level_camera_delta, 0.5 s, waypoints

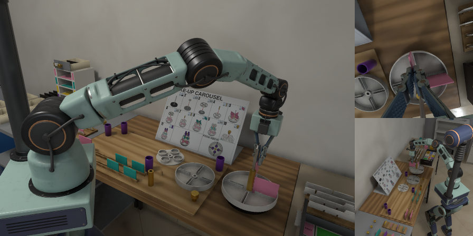R 328 503 789, 0 100 0, 86 0 -51, 3. Base. Camera 639, 2 40 91, 100 -5 0

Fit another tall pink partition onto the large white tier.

R493516492500500500497
